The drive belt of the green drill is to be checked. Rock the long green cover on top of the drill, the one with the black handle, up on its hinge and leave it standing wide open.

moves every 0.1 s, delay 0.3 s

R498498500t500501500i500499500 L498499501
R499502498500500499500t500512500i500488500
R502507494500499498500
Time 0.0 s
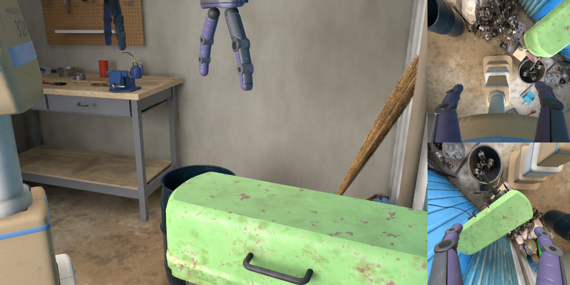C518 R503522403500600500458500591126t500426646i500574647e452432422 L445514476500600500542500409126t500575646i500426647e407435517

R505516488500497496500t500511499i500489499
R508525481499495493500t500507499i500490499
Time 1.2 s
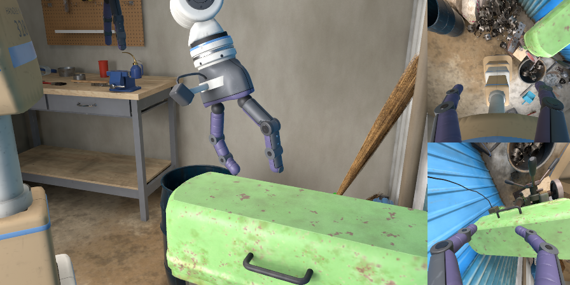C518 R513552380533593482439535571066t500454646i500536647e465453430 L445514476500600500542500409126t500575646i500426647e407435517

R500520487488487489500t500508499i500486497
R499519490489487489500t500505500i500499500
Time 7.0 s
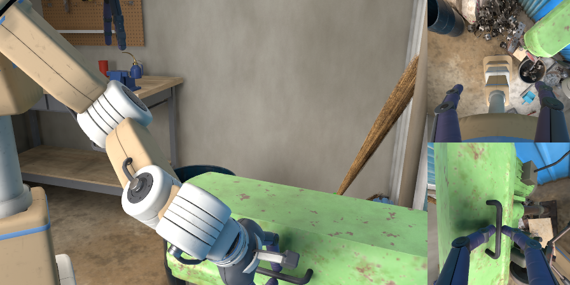C518 R522597380548570552467570436006t500488646i500510647e459538405 L445514476500600500542500409126t500575646i500426647e407435517

R501493505t500518490i500473483
R503486509499500500500i500472482
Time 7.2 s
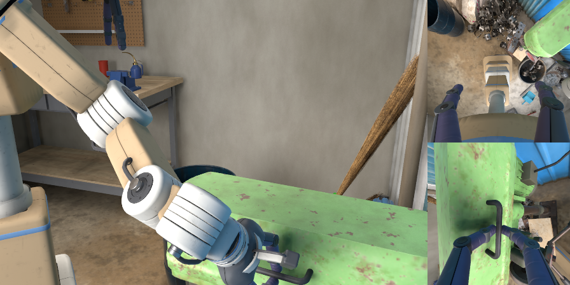C518 R522597380548570552467570436003t500489646i500509647e459538405 L445514476500600500542500409126t500575646i500426647e407435517

R505478512t500515491i500468478
R506469514t500512493i500465476
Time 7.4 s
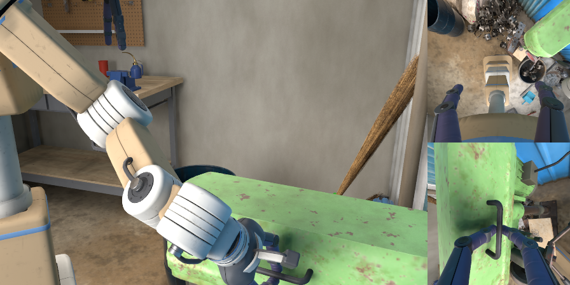C518 R522597381548570552467570436000t500492645i500507647e459538406 L445514475500600500542500409126t500575646i500426647e407435517

R506462516499501500500t500515490i500465474
R508461520i500465475
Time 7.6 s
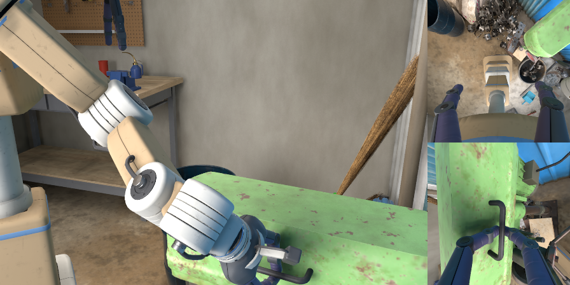C518 R523596382548571552467569436000t500497642i500507646e459538407 L446514475500600500542500409126t500575646i500426647e407435517

R510464523499500500500t500517490i500463474
R511466526
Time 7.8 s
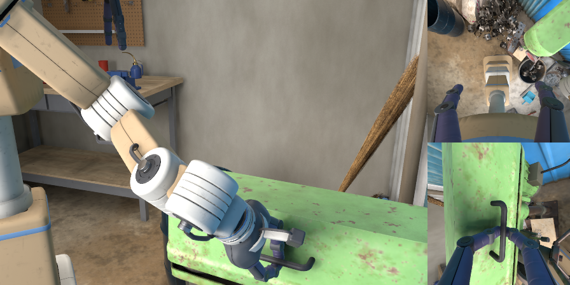C518 R525590385548571551467569436000t500499641i500507646e459537410 L445514475500600500542500409126t500575646i500426647e407435518

R512467528499500500500
R513471530498500500500
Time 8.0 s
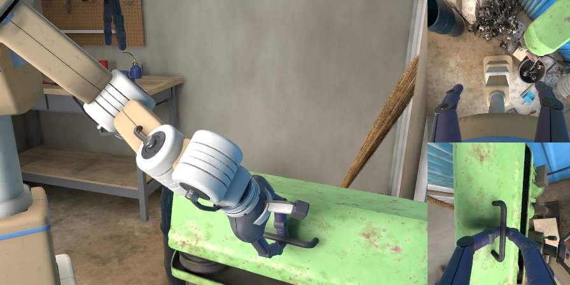C518 R527583389548572550466568435000t500498641i500507646e459535414 L445514476500600500542500409126t500575646i500426647e407435518

R515473533t500512492i500458472
R514477534498500500500t500512492i500459471
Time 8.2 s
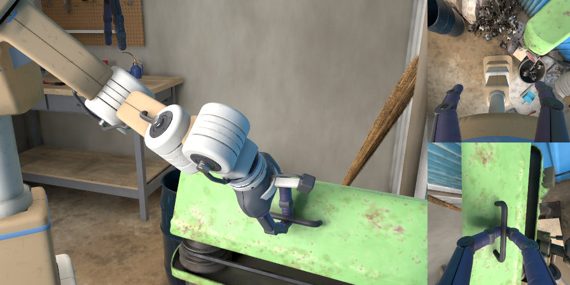C518 R530575396548572550466568435000t500500641i500509647e457534419 L445514475500600500542500409126t500575646i500426647e407435517

R514478533498500500500
R516484533498500500500
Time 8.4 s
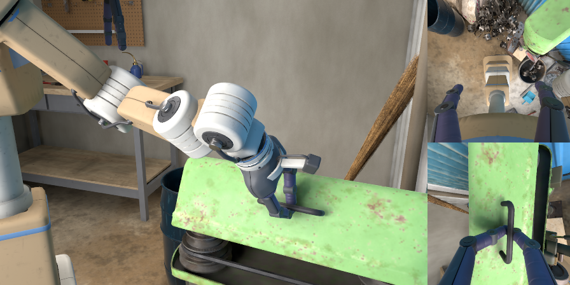C518 R534570402548573549466567434000t500503640i500509647e456534421 L445514475500600500542500409126t500575646i500426647e407435518

R517488535
R516491535499501500500i500460472
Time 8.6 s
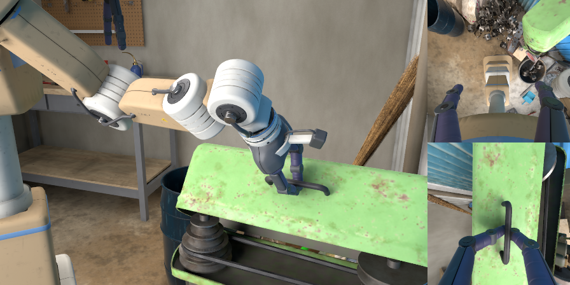C518 R536567408548574548466566433000t500503640i500509647e456534421 L445514476500600500542500409126t500575646i500426647e407435518

R516493536498501501500
R516497536
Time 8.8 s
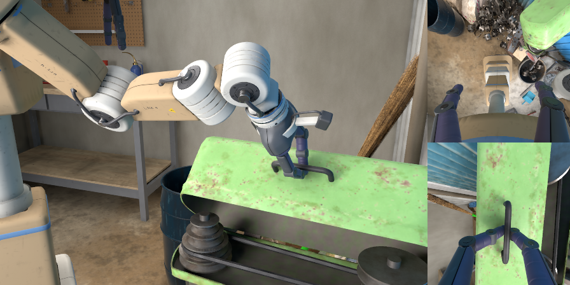C518 R540563415547575547465565432000t500502640i500509647e455535421 L445514476500600500542500409126t500575646i500426647e407435517

R516500535498500500500i500461472
R515502534t500509494i500468479e511494492
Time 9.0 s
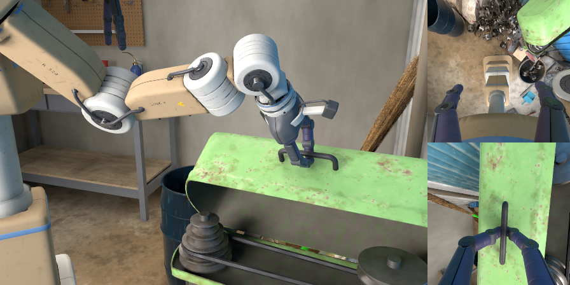C518 R545561424547576545465563431000t500502640i500508647e456535419 L445514476500600500542500409126t500575646i500426647e407435517

R514505532498501500500t500503498i500477487
R513507530t500497500i500487493
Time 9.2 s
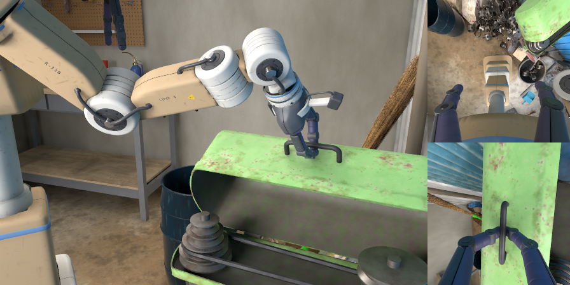C518 R548561430546577544464562430000t500501640i500508647e457535418 L445514476500600500542500409126t500575646i500426647e407435517

R512507526499500500500t500492502i500498498
R510507524499500500500
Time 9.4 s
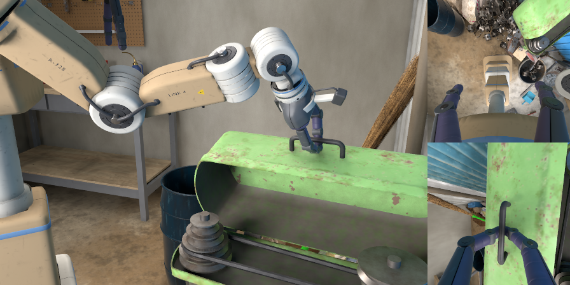C518 R552562438546578543464561429000t500500641i500507647e459534417 L445514476500600500542500409126t500575646i500426647e407435517

R509508521498501500500t500503498i500494496
R507508517t500521490i500479488
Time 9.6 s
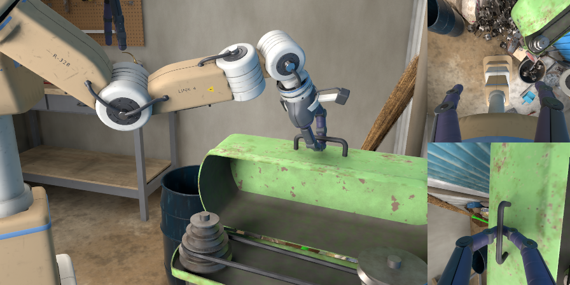C518 R556565446546579542463559428000t500495642i500506647e463530416 L445514476500600500542500409126t500575646i500426647e407435517

R506509515499500500500t500523489i500473483
R506508513i500474483
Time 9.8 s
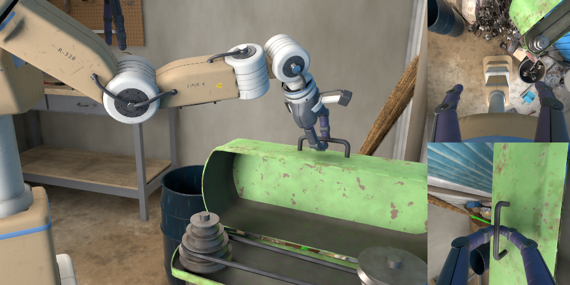C518 R559566452545579541463558428006t500483646i500506646e465527416 L445514476500600500542500409126t500575646i500426647e407435517

R505511513499500500500t500493504i500501502
R504513512t500491506
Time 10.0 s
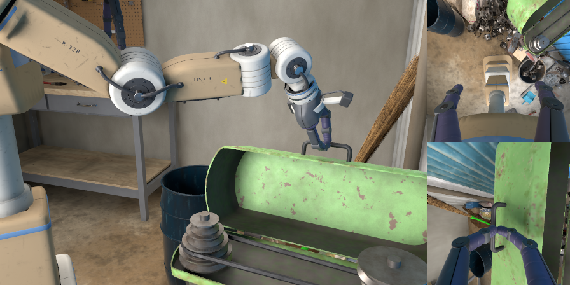C518 R560568454545580540463557427000t500491643i500503644e467525416 L445514475500600500542500409126t500575646i500426647e407435517

R503514510499500501500i500502501
R502515510
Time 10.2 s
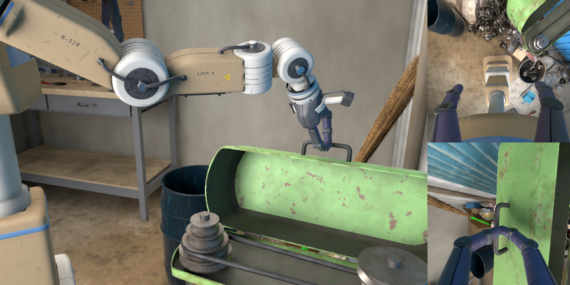C518 R561568456546580540463558427000t500497640i500506645e469522416 L444514475501600500542500409126t500575646i500426647e407435517

R502515510t500489509
R501515508t500485510i500494498
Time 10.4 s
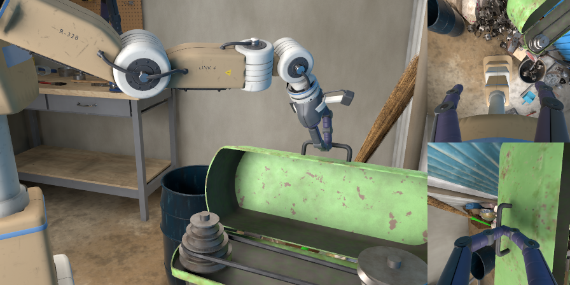C518 R562568457546580539463557427000t500500637i500509647e471519416 L444514475501600500542500409126t500575646i500426647e408435517

Rt500487509i500487495
Rt500487509i500485494
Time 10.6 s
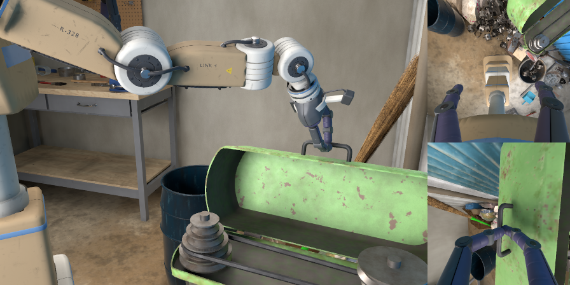C518 R562568457546580538463557427000t500502636i500513648e471518417 L444514475501600500542500409126t500575646i500426647e408435517

Ri500486495
R498509507t500483511i500491496
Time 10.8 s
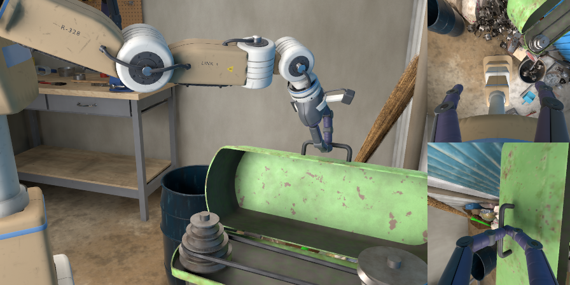C518 R563568458546580538463557427000t500504635i500515648e472517417 L444514475500600500542500409126t500575646i500426647e408435517

R497507506t500477512i500501498
R496505506t500474512i500507499
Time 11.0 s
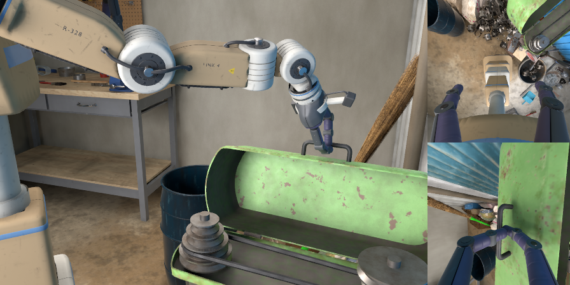C518 R563569458546580538462556427000t500506633i500513647e472517417 L445514475500600500542500409126t500575646i500426647e408435517

R495503506t500472513i500508500
R494499505t500468513
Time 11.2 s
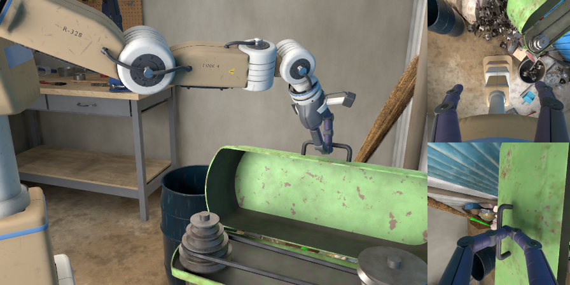C518 R563569457546580538462557427000t500505634i500513647e471518417 L445514475500600500542500409126t500575646i500426647e408435517

R493494504t500464513
R489484501t500461513
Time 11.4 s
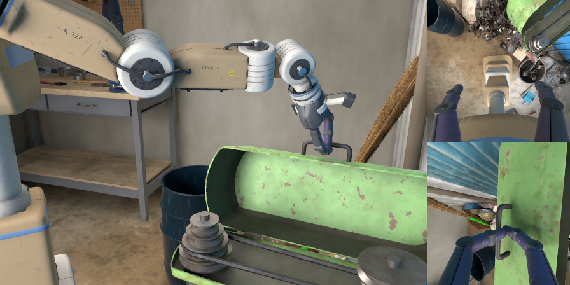C518 R563569457546580538462556427000t500504634i500514646e471519417 L445514475500600500542500409126t500575646i500426647e408435517

R485477496t500465510
R483467487t500501500
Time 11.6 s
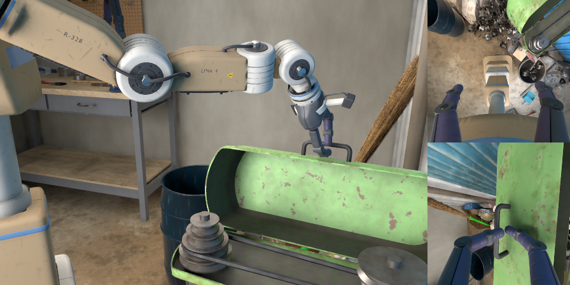C518 R562569456545581538462556427003t500500636i500519647e469521417 L445514475500600500542500409126t500575646i500426647e408435518

R481460482t500514498
R482459483t500516498
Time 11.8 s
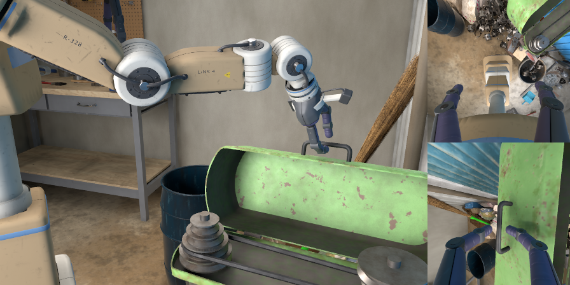C518 R560566457545580539463556426032t500472647i500520647e467523418 L445514476500600500542500409126t500575646i500426647e407435518

R485463487
R489470492t500503499
